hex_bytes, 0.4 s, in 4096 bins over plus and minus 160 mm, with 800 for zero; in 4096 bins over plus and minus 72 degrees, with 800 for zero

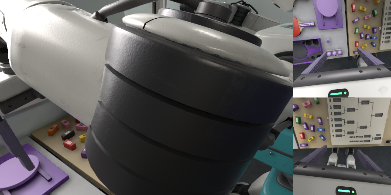R 145 255 668, 0 100 0, 73 0 69, 128. L -195 244 318, 4 99 12, 55 -12 83, 128. Base. Camera 488, -2 43 90, 100 4 0

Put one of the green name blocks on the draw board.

800800800800800800000801803A707907C880D000800800800
